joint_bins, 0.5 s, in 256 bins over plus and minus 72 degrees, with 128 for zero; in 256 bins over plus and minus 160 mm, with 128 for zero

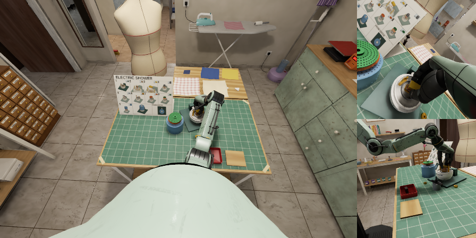R joints 17 30 75 22 -75 -36, 736 -109 980, -1 0 -100, 94 33 -1, 23, tips 19 33 149, 31 75 151, 8 76 150, -13 51 67. Torso joints 780. Camera 103 3 1750, 58 3 -81, 5 -100 0

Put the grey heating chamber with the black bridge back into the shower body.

135 126 146 130 111 127 122 128 116 127 128 142 127 128 142 127 128 126 137 128
